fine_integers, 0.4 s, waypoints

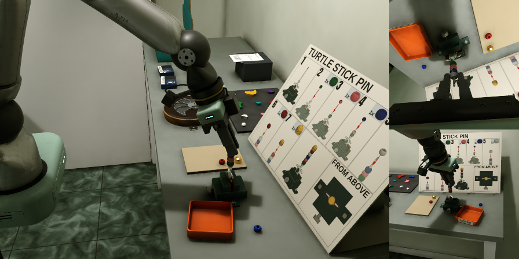R 559 -187 1003, 38 -13 -92, 34 94 0, 15. Camera 375 -838 1436, 14 85 -50, 99 -16 0
55936,-18715,100349,4675,26965,-924,1489

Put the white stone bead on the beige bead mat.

55941,-18720,102734,4666,26963,-926,1289
